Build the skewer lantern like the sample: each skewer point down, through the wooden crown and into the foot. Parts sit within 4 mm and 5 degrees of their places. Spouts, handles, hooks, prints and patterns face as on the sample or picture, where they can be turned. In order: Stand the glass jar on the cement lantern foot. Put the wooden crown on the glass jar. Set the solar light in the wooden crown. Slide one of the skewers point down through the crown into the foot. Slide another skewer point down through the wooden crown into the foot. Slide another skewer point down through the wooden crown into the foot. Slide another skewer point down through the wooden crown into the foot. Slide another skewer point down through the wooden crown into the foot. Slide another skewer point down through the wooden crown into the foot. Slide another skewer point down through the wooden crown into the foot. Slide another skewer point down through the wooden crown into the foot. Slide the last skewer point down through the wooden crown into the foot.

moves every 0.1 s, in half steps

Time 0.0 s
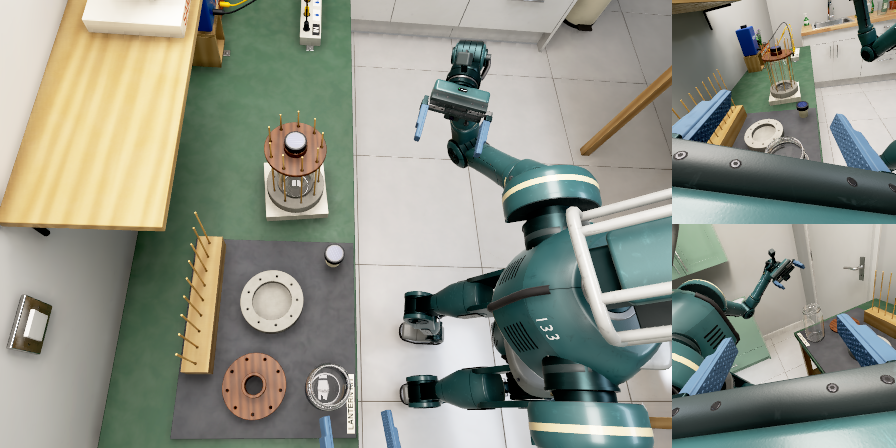C567 R568681362472513405404504529110e608744404 L524700241485513598591541508110e590740178

hold
B500499500
B501496500
B501492500
B501488500
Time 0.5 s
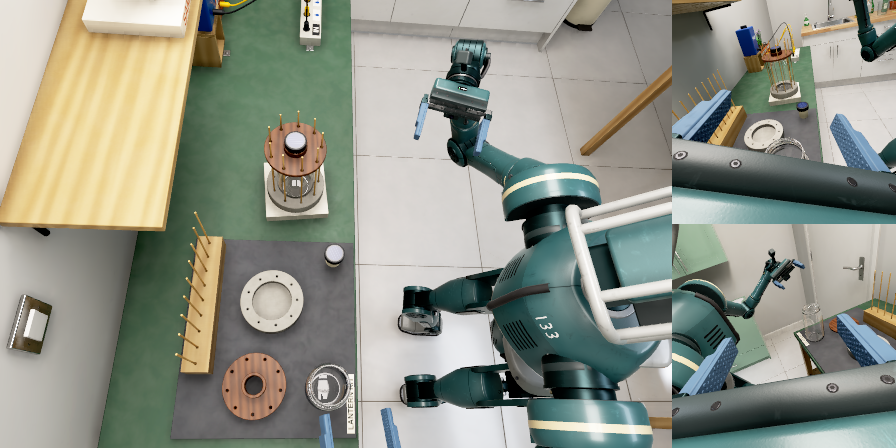C567 R568680364472513405404504529110e607744405 L524700242485513598591541508110e590740179

B502484500
B503480500
B503477500
B503474500
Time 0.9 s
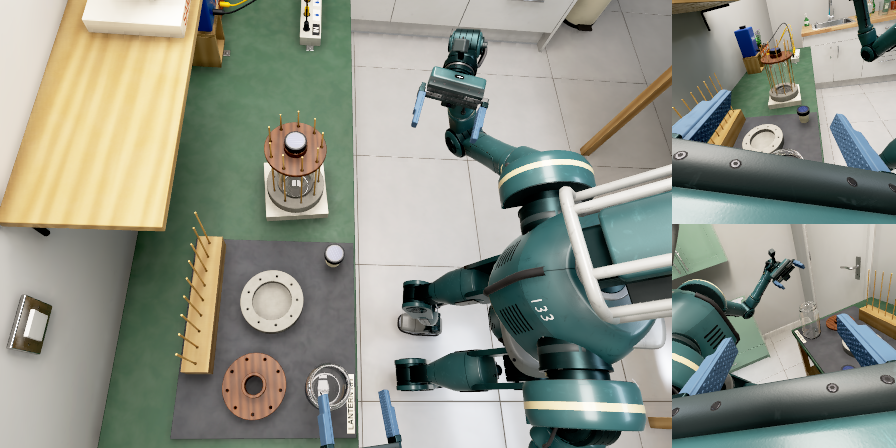C567 R567681372472513405404504529110e607744414 L523700250485513598591541508110e589740187

B504471500
B504468500
B504466500
B505464500
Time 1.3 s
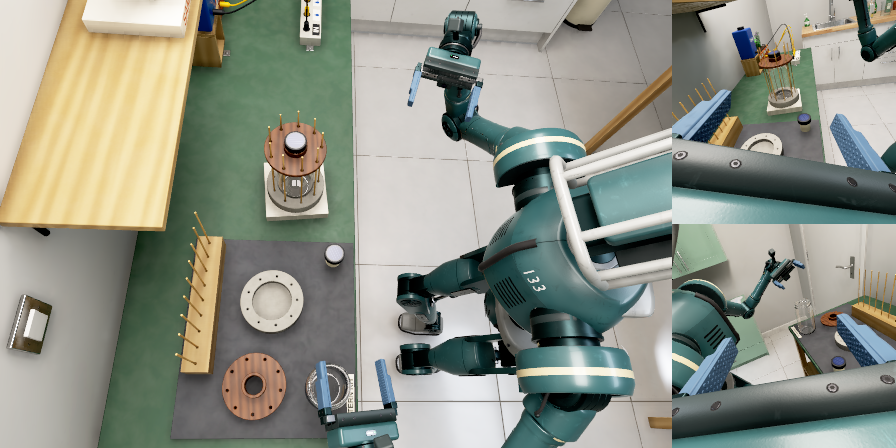C567 R566681385472513405404504529110e606744427 L522700264485513598591541508110e588740201

B505463500
B505462500
B505461500
B505461500
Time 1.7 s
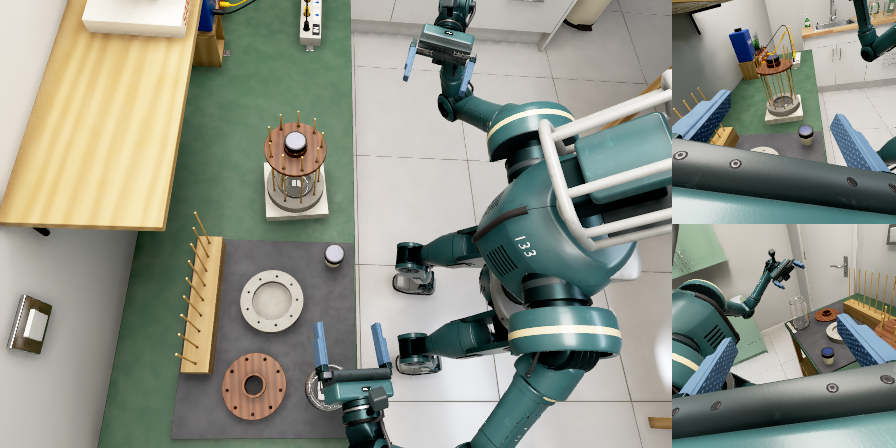C567 R565681402472513405404504529110e604744443 L521700280485513598591541508110e586740217

B505461500
B505461500
B505463500
B505465500
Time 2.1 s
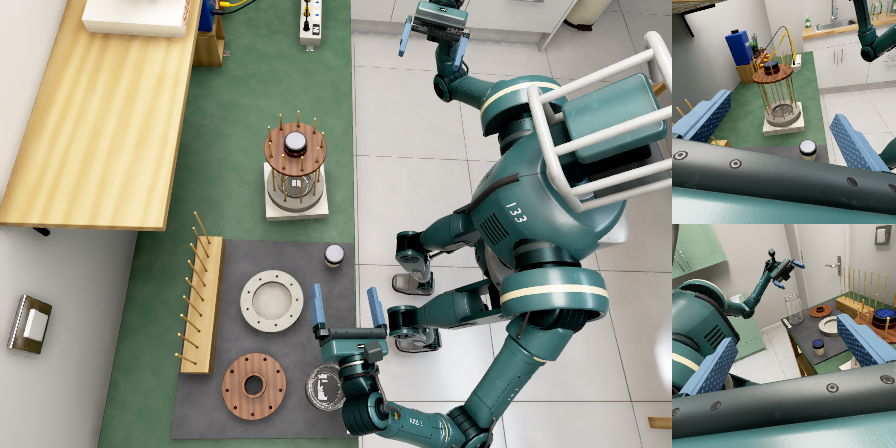C567 R563681418472512405404504529110e602744460 L519700297485513598591541508110e585740234

B504466500
B504468500
B504471500
B504474500
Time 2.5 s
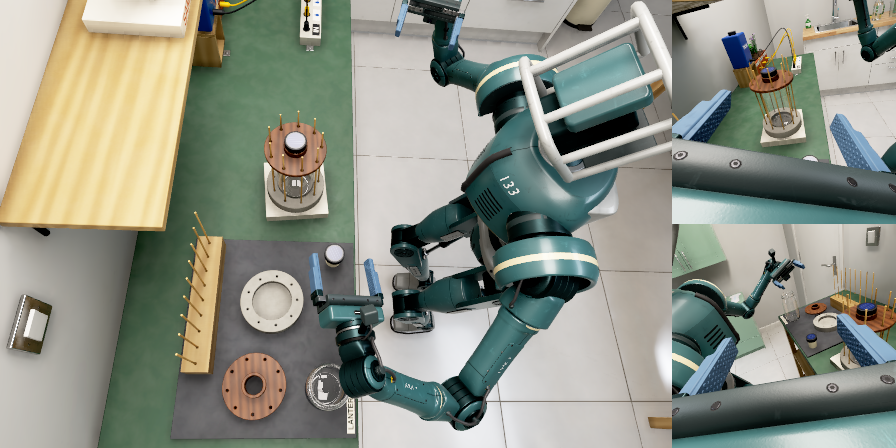C567 R562681432472512405404504529110e601744474 L518700310485513598591541508110e584740247

B503477500
B502480500
B502484500
B502488500
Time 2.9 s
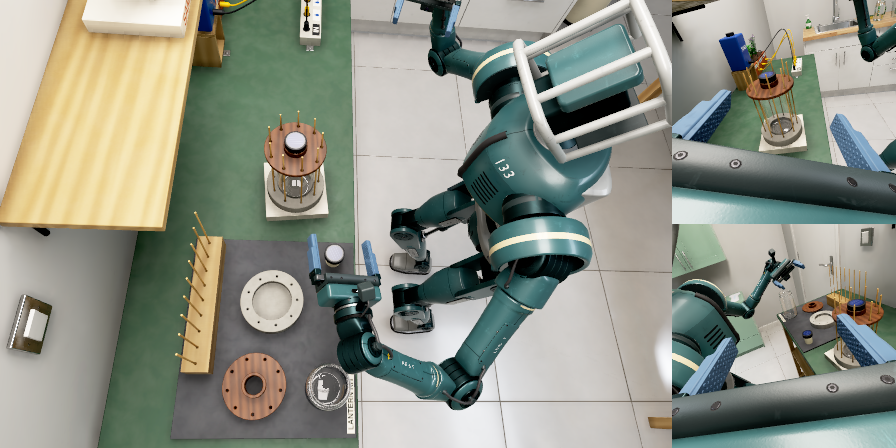C567 R561681441472512405404504529110e600744482 L517700319485513598591541508110e583740256

B501492500
hold
hold
hold
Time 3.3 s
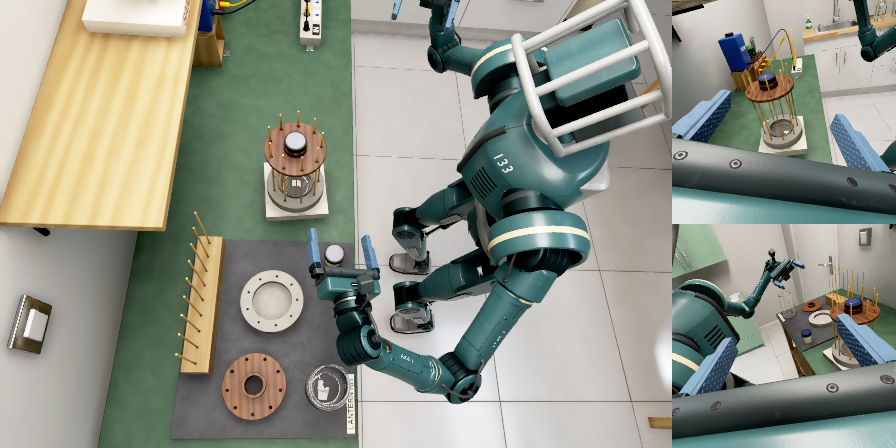C567 R561681443472512405404504529110e600744484 L517700321485513598591541508110e583740258

hold
hold
hold
hold
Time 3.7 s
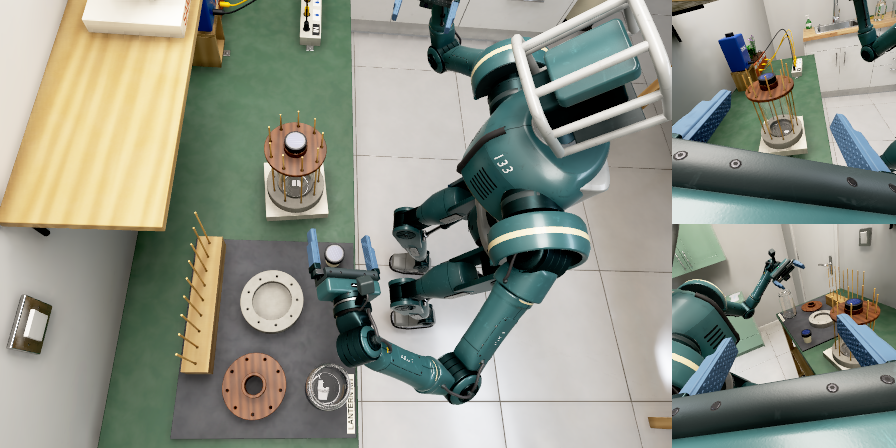C567 R561681443472513405404504529110e600744484 L517700321485513598591541508110e583740258

R487504481 L499504492500492496500
R471506458502500500500 L499508484500484494500
R454510433504500500500 L500512474501476490500
R443512418506498500500 L498514466501470488500
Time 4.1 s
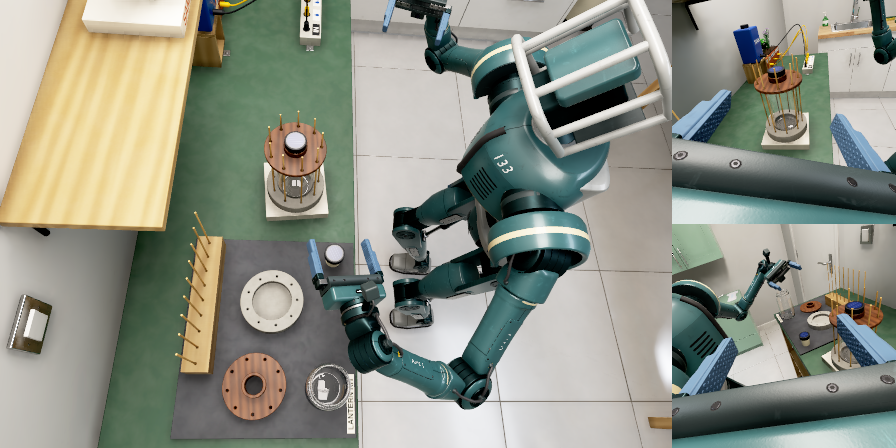C567 R555682435472514405404503528110e598744484 L517701318476514596591537518110e588741256

R437516412 L498516462501466486500
R436516408504500500500 L498518462501466484500
R436514408504500500500e449486487 L498518462501466484500
R436514408506500498500e439484480 L496516462501466486500
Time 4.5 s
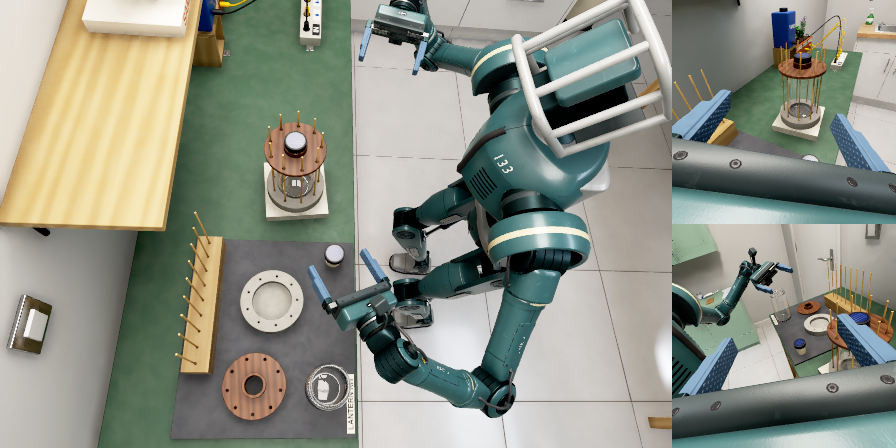C567 R542685415474518405404502527110e590741483 L517705310454517587587526541110e601741252

R434514408504500498500e434486472 L497518460501466486500
R434514410504500500500e432488464 L499518460503466486500
R434516408504500500500e431488454 L501518460503466484500
R434514410506500500500e433488448 L501518460501466484500
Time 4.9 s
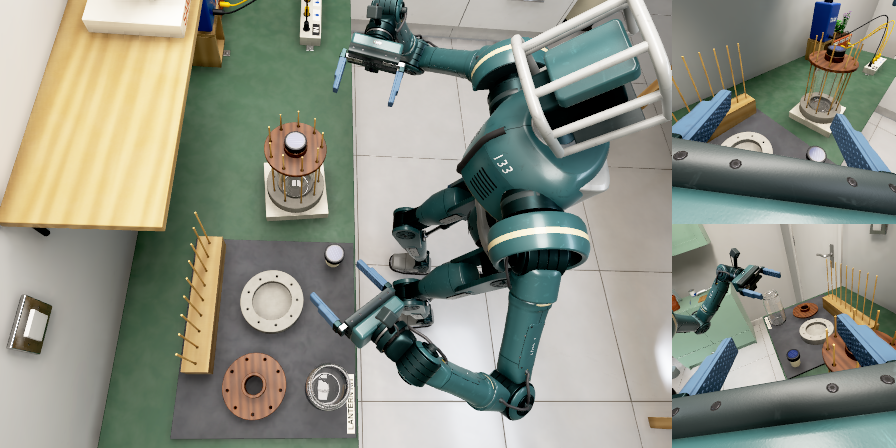C567 R526689393475522406403502526110e575738475 L516709300434523572575515564110e611742251

R434514408 L501518458501466486500
R434514408504500500500 L501520458501466486500
R434516408506500498500 L501520460501466486500
R434516408506500498500 L503518458501464484500
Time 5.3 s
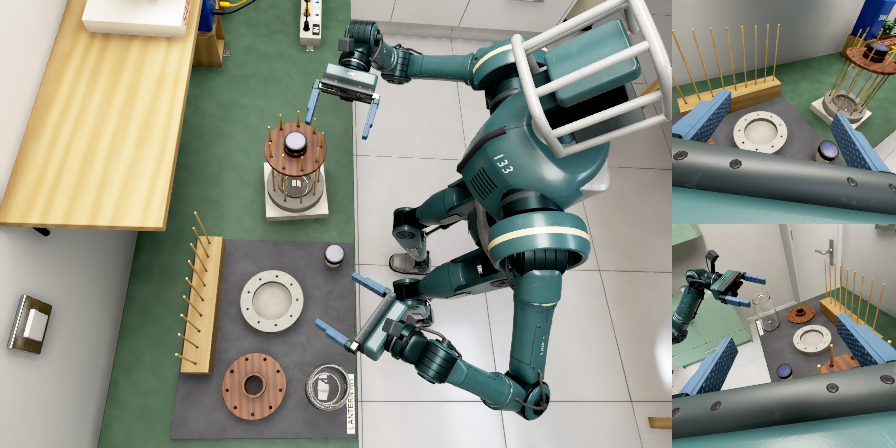C567 R514692376476526406403501525110e562735462 L517713293422529556560509580110e619741251

R434514408504500500500 L503518458501464484500
R437514412504500500500 L503520458501466484500
R447512426504500500500 L503520458501466484500
R461508447 L505520458501466484500
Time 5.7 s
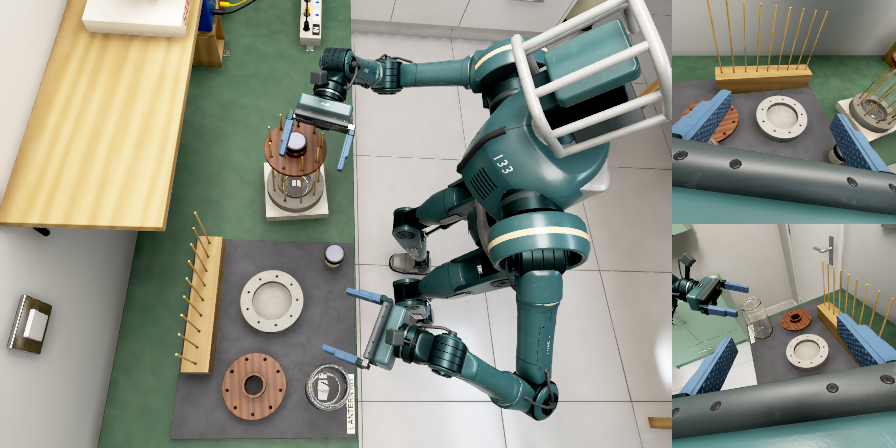C567 R501695356477529407403500524110e553730448 L517717282414539532535501594110e623741251

R478504473 L505520460501466486500
L507520458501466486500
L510520461501466484500
L512520461501466484500
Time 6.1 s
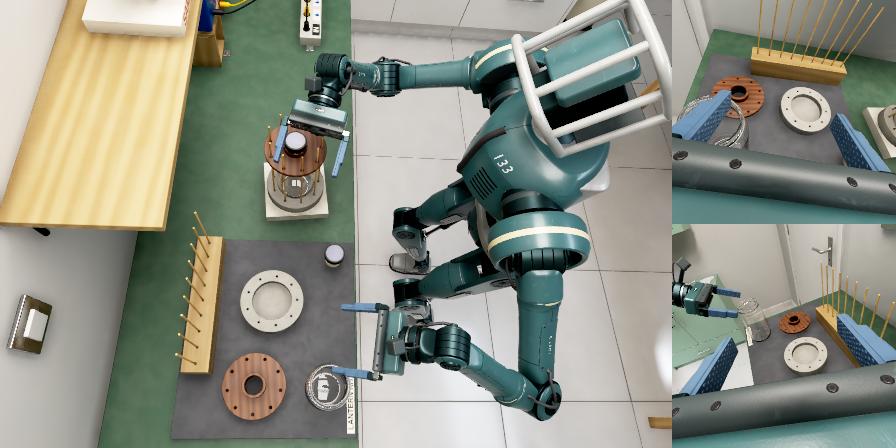C567 R499696354476529407403500525110e551729445 L519721274413549510511498599110e625740251

L516520463501466484500
L522522465501466486500
L524522465501464486500
L524522467501466484500
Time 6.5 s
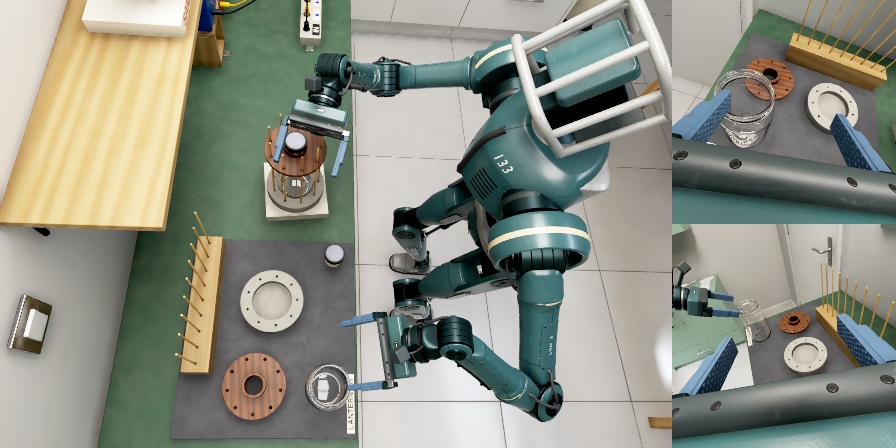C567 R499696354476529407403500525110e551730445 L524726266419558489484497599110e625739250

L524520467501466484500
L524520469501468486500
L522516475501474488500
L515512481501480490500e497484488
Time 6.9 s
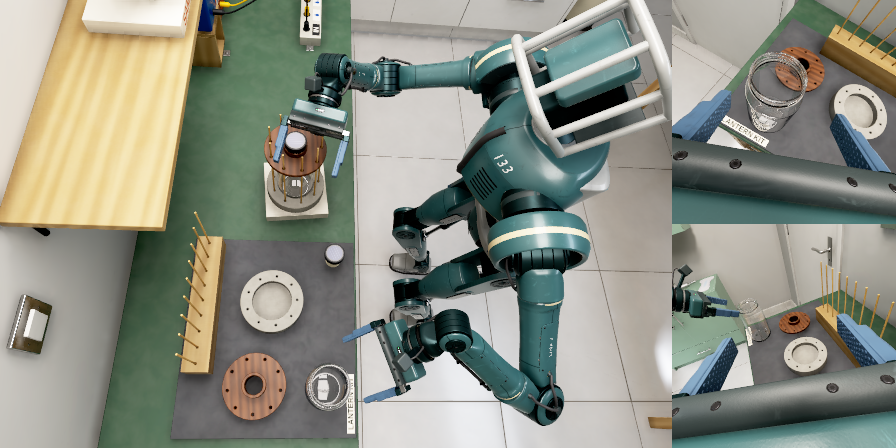C567 R499696354476529407403500525110e551730445 L528730260429565473464499593110e624737248

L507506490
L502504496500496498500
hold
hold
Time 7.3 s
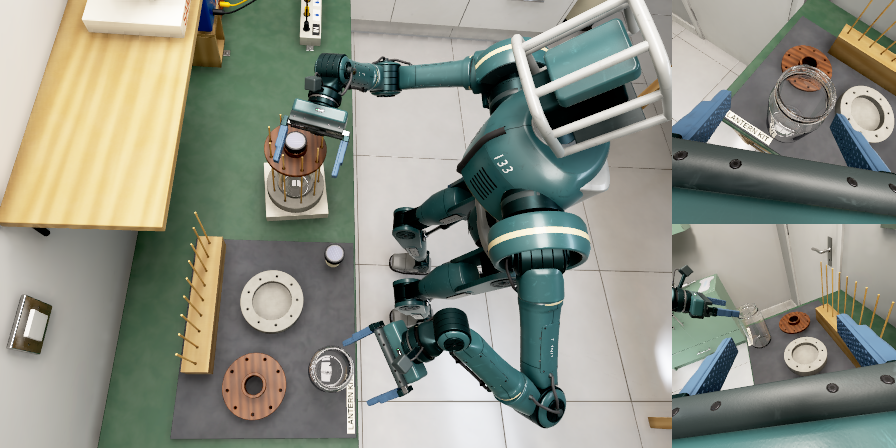C567 R499696354476529407403500525110e551730445 L529730260431566471461499592110e623736247

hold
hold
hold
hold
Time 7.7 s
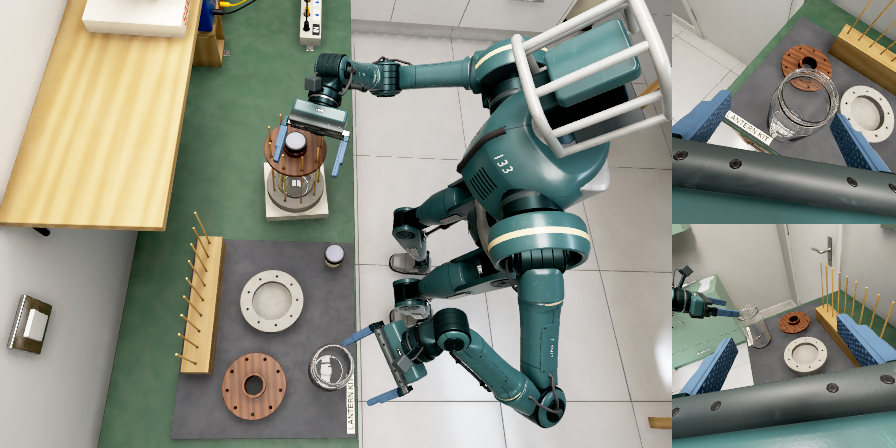C567 R499696354476529407403500525110e551730445 L529730260431566471461499592110e623736247

L500500502500508500500
L502500504498514502500
L504500506498522504500
L506498506500528506500
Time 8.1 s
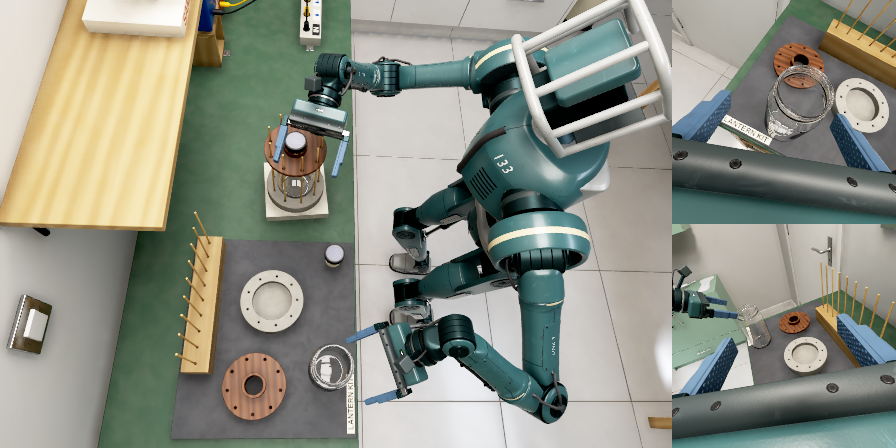C567 R499696354476529407403500525110e551730445 L529730261427565479472500596110e626738249

L506500506500532506500
L505500508500532506500
L505498508500532506500
L508498506500530504500
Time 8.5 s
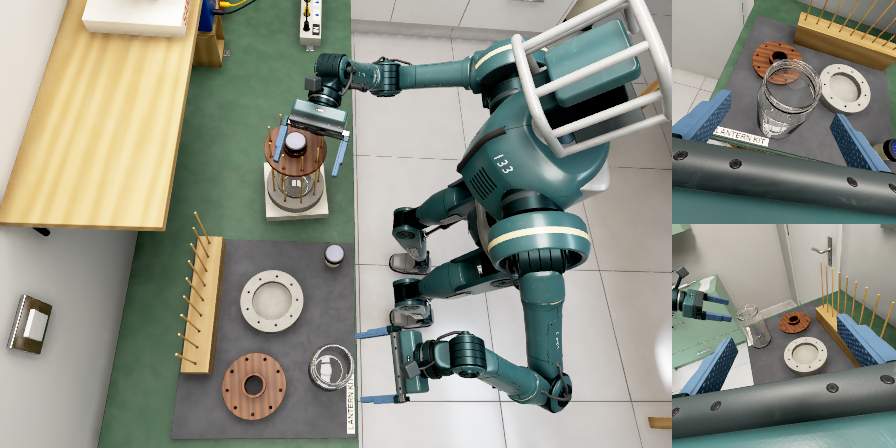C567 R499696354476529407403500525110e551730445 L530730262421562495493499600110e633742254

L506498504498524504500
L504500504498518504500
L502500504500510502500
hold
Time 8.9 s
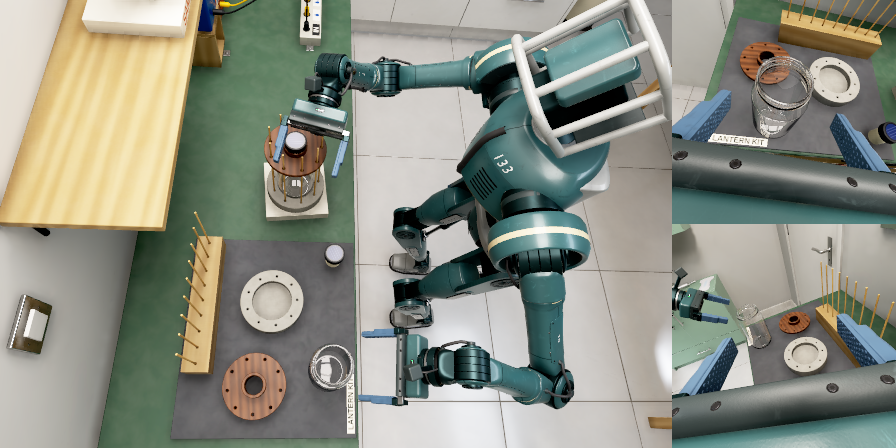C567 R499696354476529407403500525110e551730445 L531730263420560506507500600110e635743256

L500500500
hold
L498502500
L490514501
L478526501
L466540502
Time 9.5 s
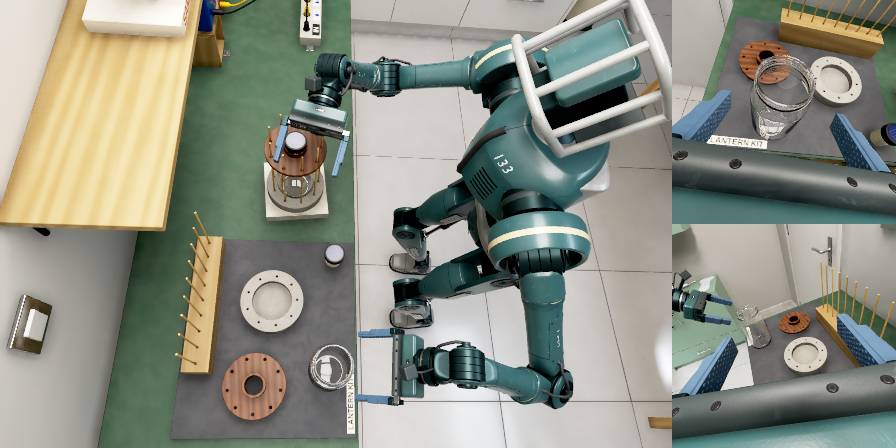C567 R499696354476529407403500525110e551730445 L529733263420560506507500600110e634744256

L456548501
L454550501
L460546503
L466540504
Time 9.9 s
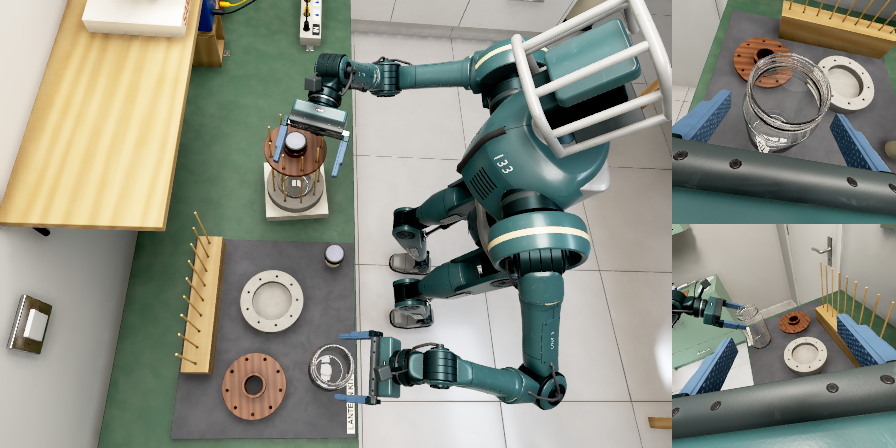C567 R499696354476529407403500525110e551729445 L520743263420560505507500600110e631745256

L472534502
L478526501e488498495
L486518501
L492508501
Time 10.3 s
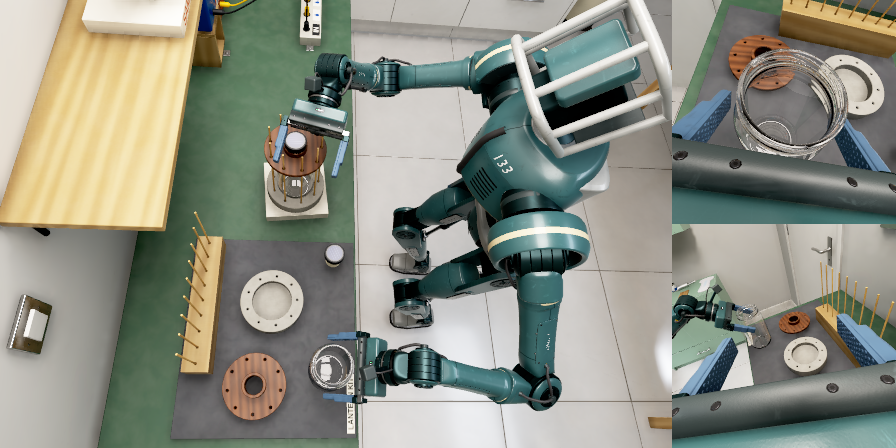C567 R499696354476529407403500525110e551730445 L515749264420560505507500600110e628745255

hold
L500500500
L502500498500500498474
hold
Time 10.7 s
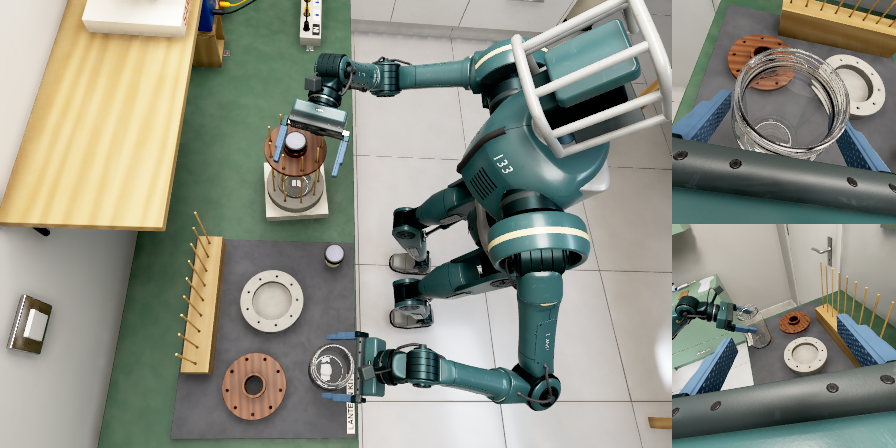C567 R499696354476529407403500525110e551730445 L515749264420560505507500600106e628745255

L500500500500500500500
hold
hold
hold
L498498500
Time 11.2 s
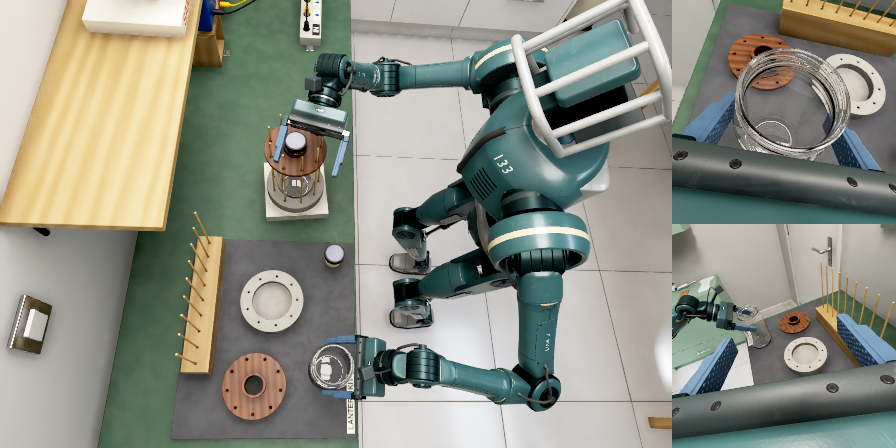C567 R499696354476529407403500525110e551730445 L515749264421560505507500600096e628745255

L498492500
L500480500
R500500500 L500464500
L500456500
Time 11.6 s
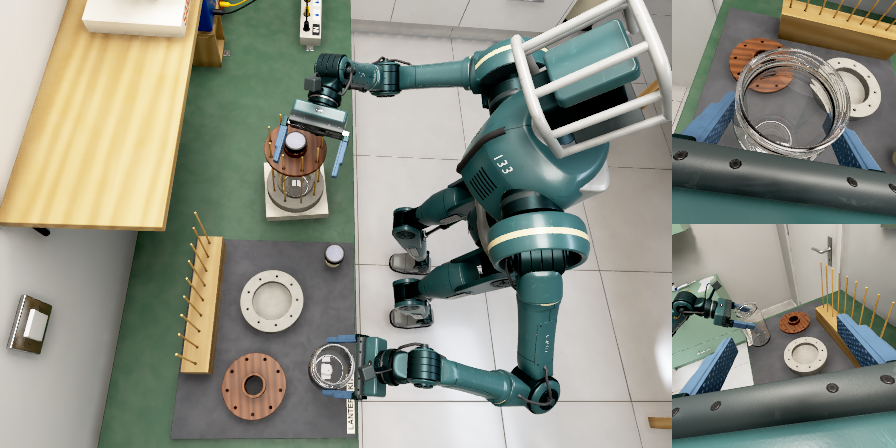C567 R499696354476529407403500525110e551730445 L515745264421561505507500600096e627744254

L500452500
L502454500
L502462502
L500472500
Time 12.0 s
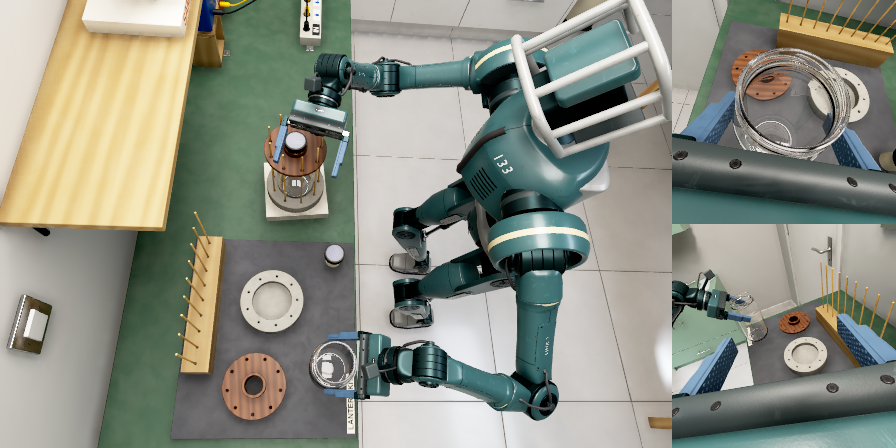C567 R499696354476529407403500525110e551730445 L515737264421560506507500600096e624741251

L500486500
L500494500
hold
hold
L487498515
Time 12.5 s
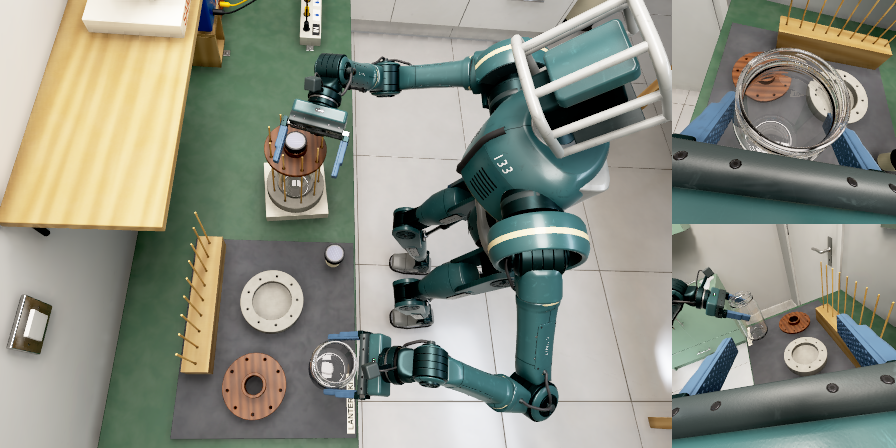C567 R499696354476529407403500525110e551730445 L514735264420560505507500600096e623740250

L472498534
L455496553
L444496569
L437494576
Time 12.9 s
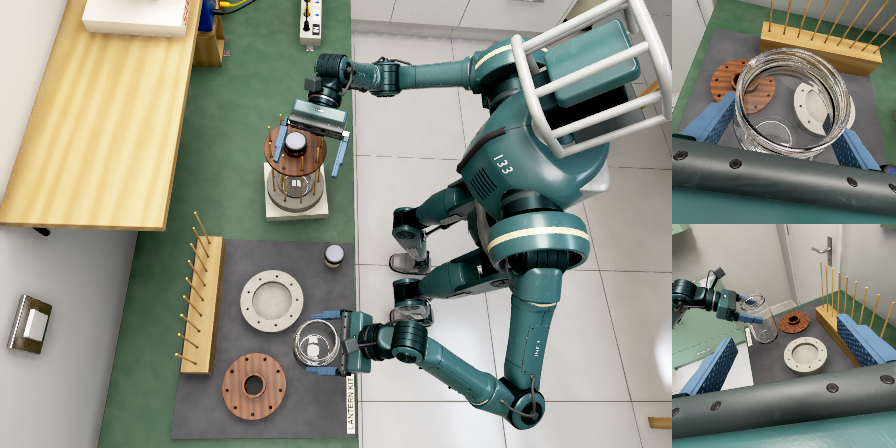C567 R499696354476529407403500525110e551730445 L506735274420560505506500600096e612736247

L435494578
L435494576502502502500
L435496578
L435496578
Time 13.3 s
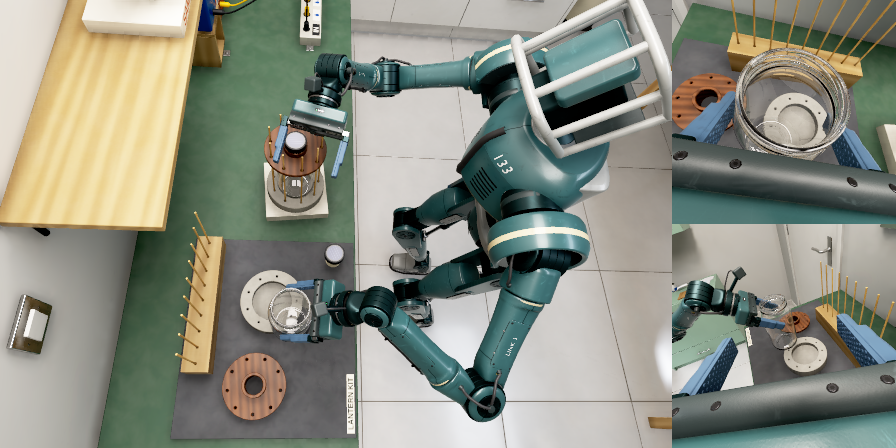C567 R499696354476529407403500525110e551730445 L490735292420560506507499600096e593736250

L437496578
L448502567
L461512552500502502500
L478518529
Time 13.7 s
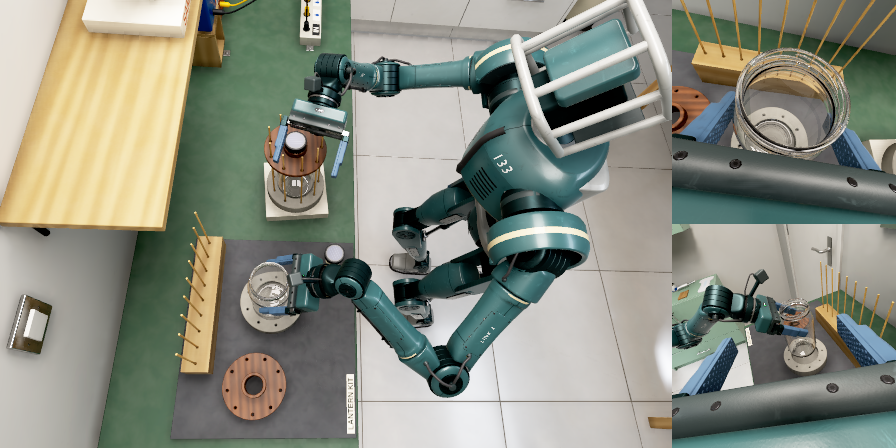C567 R499696354476529407403500525110e551730445 L480737304420560506507500600096e577740262

L493520512
L500512502
L502504500
hold
hold
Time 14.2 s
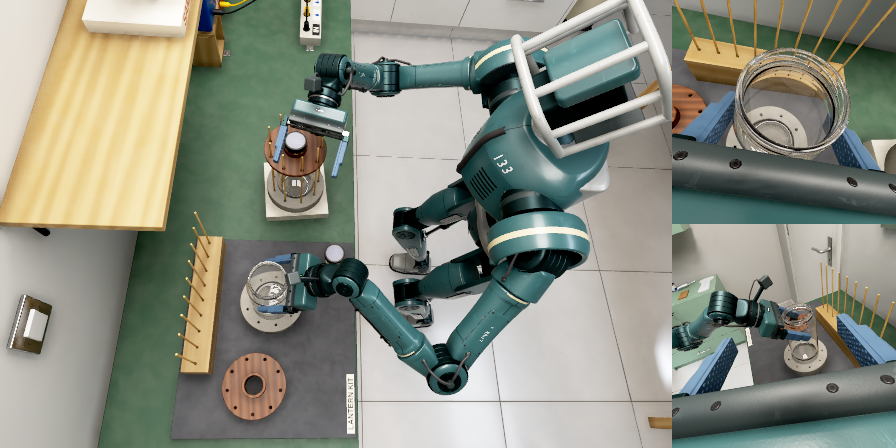C567 R499696354476529407403500525110e551730445 L479740305420560506507499600096e578742263

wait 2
L500500500
L500506498500500498500
L502516498
L502524498
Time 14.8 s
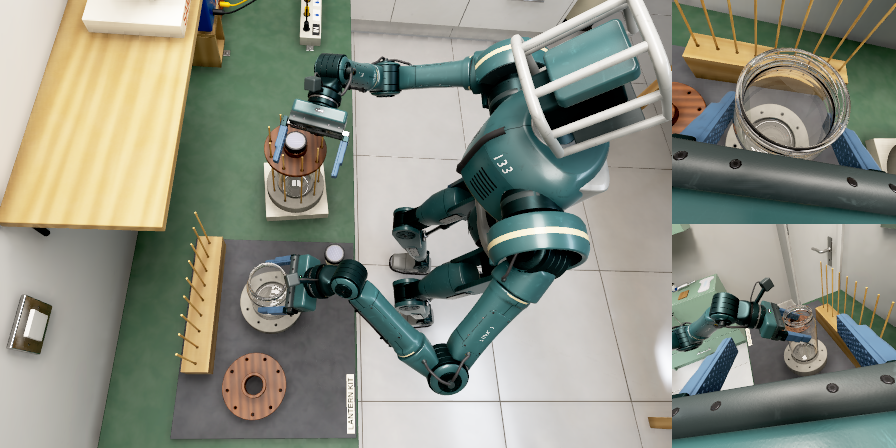C567 R499696354476529407403500525110e551730445 L479742304421561506507499600096e578742263

L502524500
L500518500
hold
L502500500
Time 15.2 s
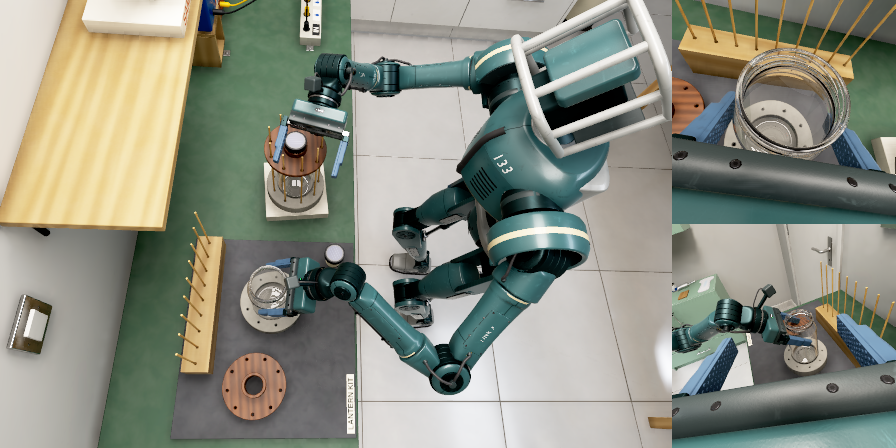C567 R499696354476529407403500525110e551730445 L479746304421561506507499600096e580744263

hold
hold
L500500500500498500514
hold
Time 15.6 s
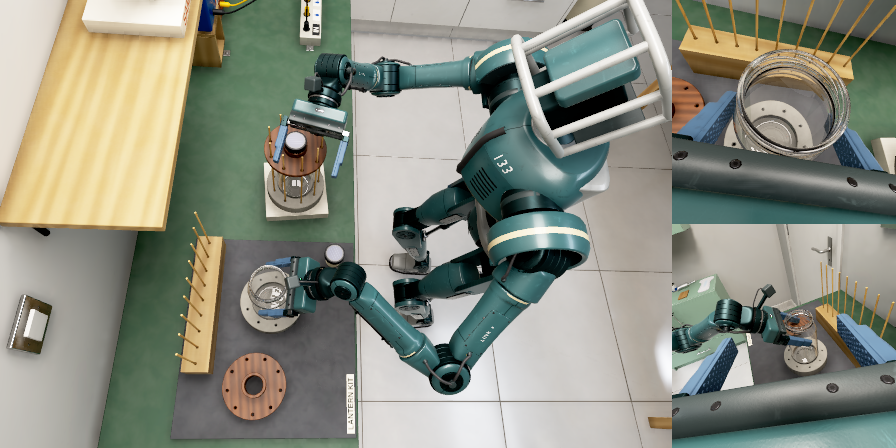C567 R499696354476529407403500525110e551730445 L479745304421560506507499600104e580744263

hold
L500502500
L504500500
L520492499
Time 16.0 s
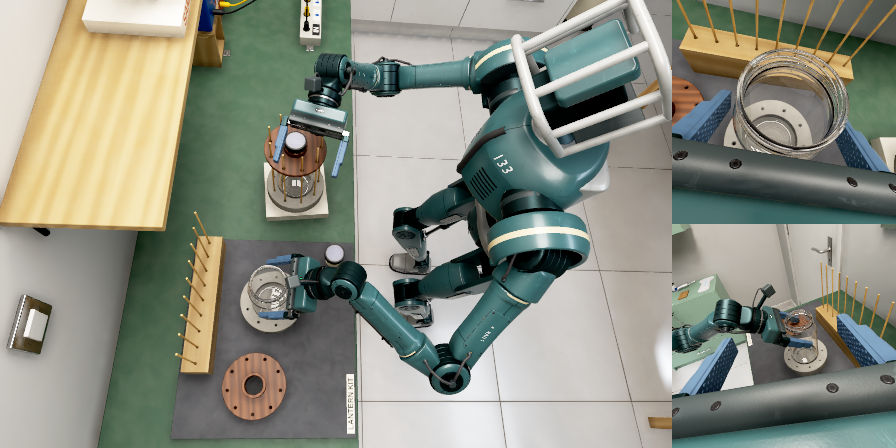C567 R499696354476529407403500525110e551730445 L480745304421561506507499600110e580744263

L540484497
L563476492
L577474485500500500466
L574488467500498500500e567484458
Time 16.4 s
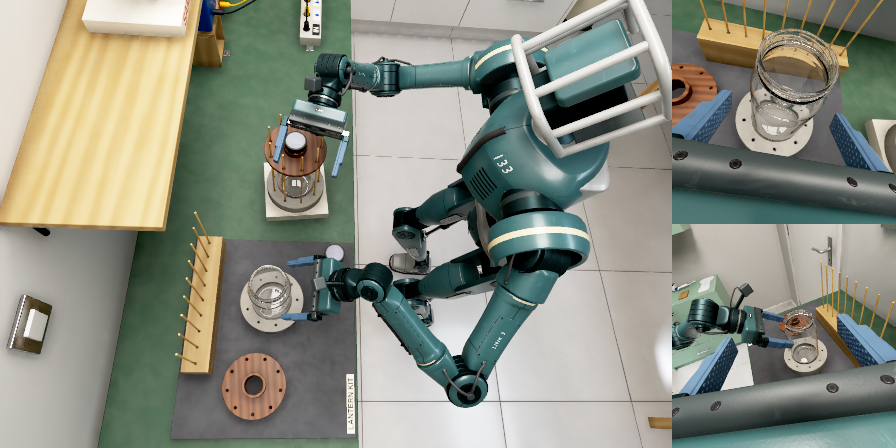C567 R499696354476529407403500525110e551730445 L492741303420560506506499600109e587742257

L557508448500496502500
L537530428500494502500
L515542415500492502500
L492546409500490502500
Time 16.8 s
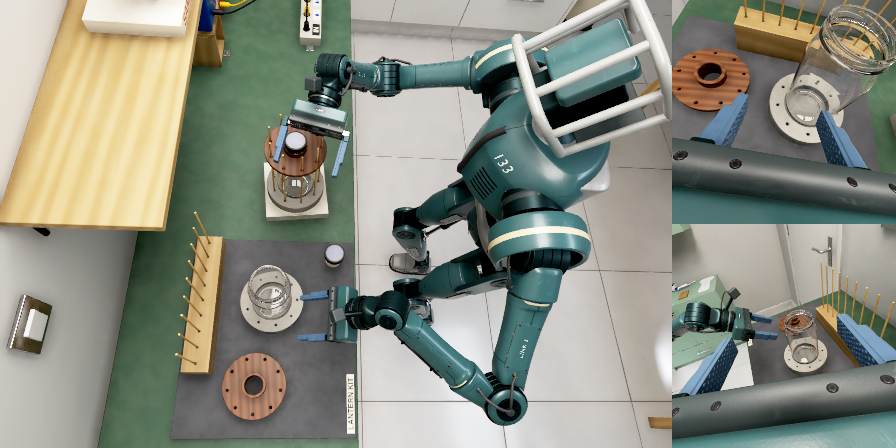C567 R499696354476529407403500525110e552730445 L500747286419559502502499600076e604737249

L469544412498490504500
L453542415498490504500
L445542416500490502500
L443538418500490502500
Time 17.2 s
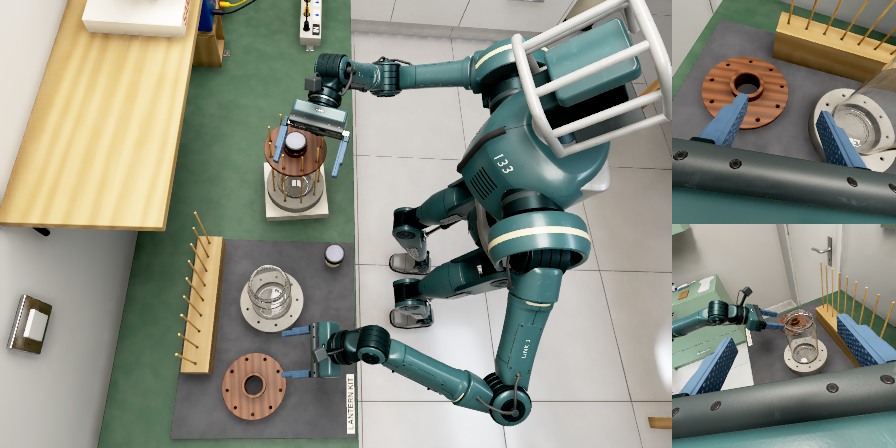C567 R499696354476529407403500525110e551729445 L490756268418557496495500600076e606737248

L445536422500492504500
L454530437500494504500
L465522454500494502500
L481510477
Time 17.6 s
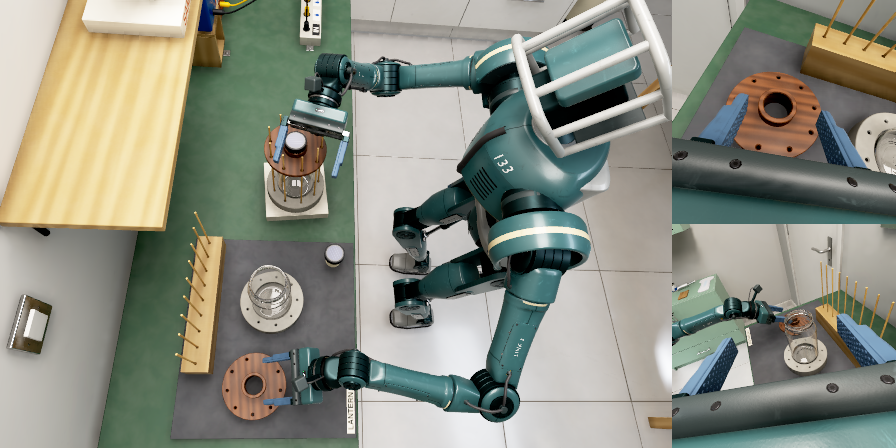C567 R499696354476529407403500525110e551729445 L482761256417556492490500600076e601739250

hold
L500500500
hold
L498502500
L488514499
L478528499
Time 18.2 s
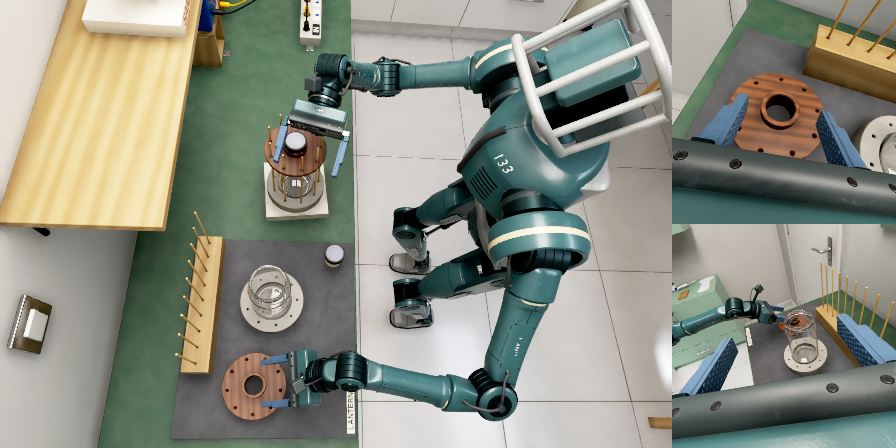C567 R499696354476529407403500525110e551729445 L480762255417555491490500599076e600739251

L468540498
L466546498
L474538498
L484526499
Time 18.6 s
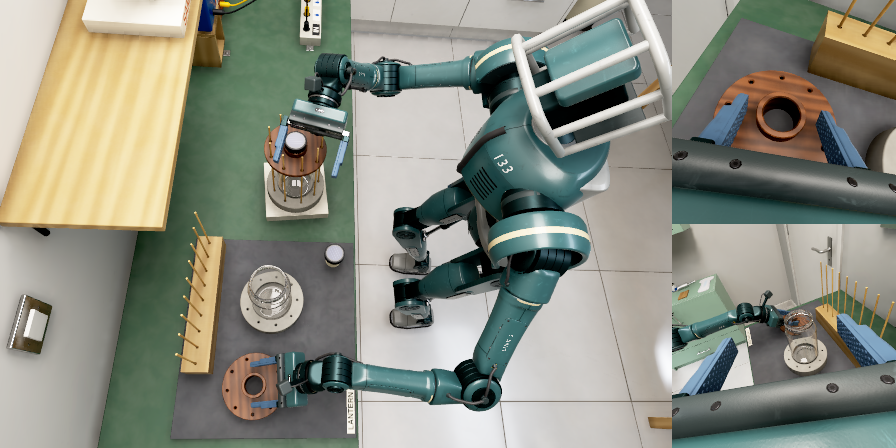C567 R499696354476529407403500525110e551729445 L474771254417556492490500599076e594743256

L492512499
hold
hold
L500498498500500500466
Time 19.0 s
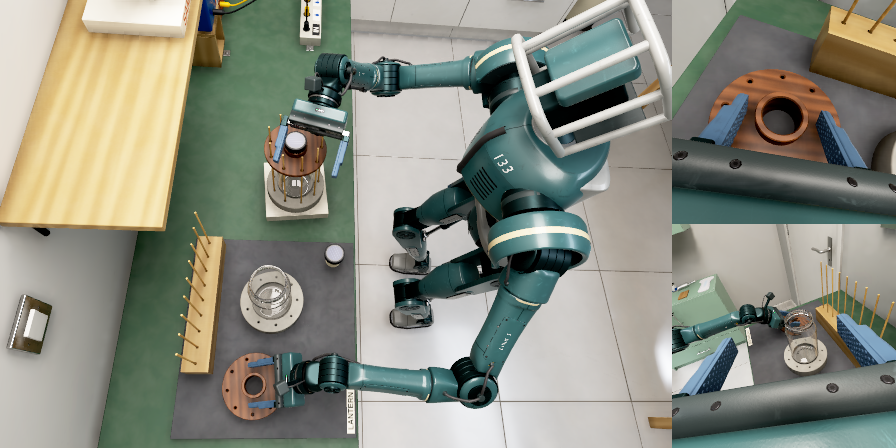C567 R499696354476529407403500525110e551729445 L473773254417556491490500599076e593744257

hold
hold
hold
hold
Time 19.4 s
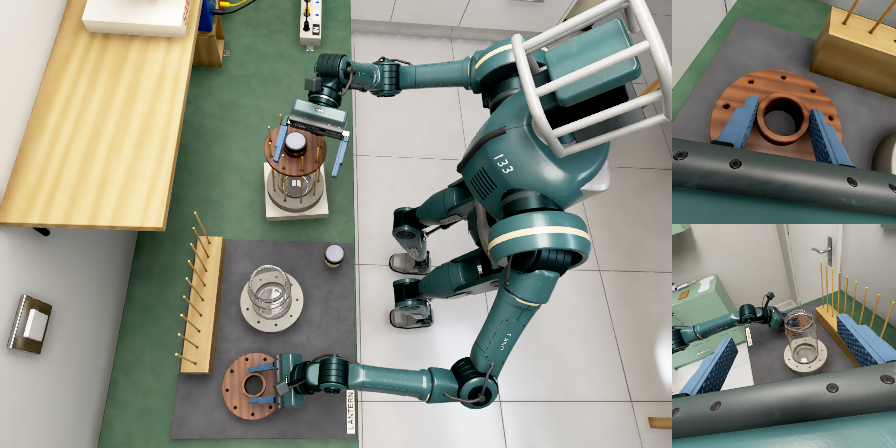C567 R499696354476529407403500525110e551729445 L473773254417556491490500599055e593744256

hold
L500498500
L500484500
L500462500
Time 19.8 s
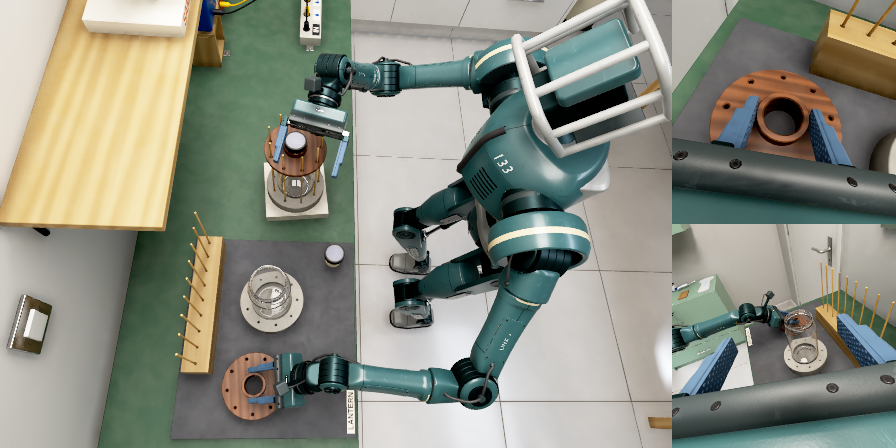C567 R499696354476529407403500525110e551729445 L473772254417556491490500599055e593743256

L500434502
L502412506500504500500e496464472
L501402514500510500500e494454468
L503400520500514500500
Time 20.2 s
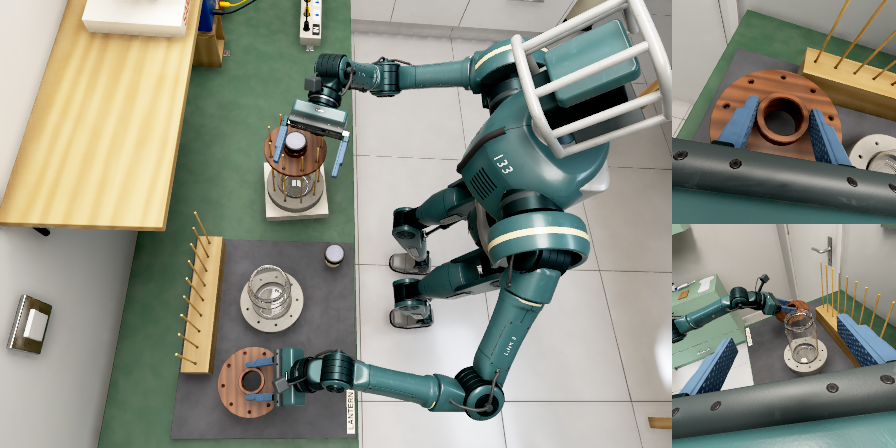C567 R499696354476529407403500525110e551730445 L473752256417556495494500600055e592736251

L502398526500518500500
L504400530500520500500
L505404540500520502500
L507410551500520502500
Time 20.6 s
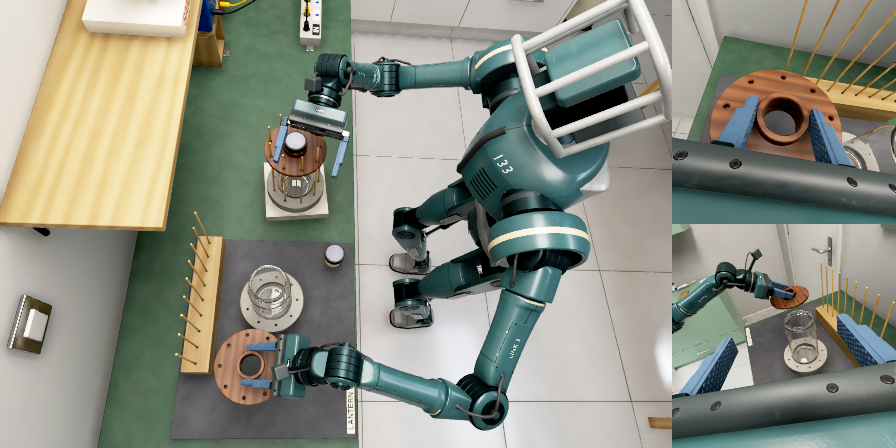C567 R499696354476529407403500525110e551730445 L474734262417555505506500600055e590728247

L510424567500520500500
L511434579502522500500
L512448591502522500500
L514464597500520500500
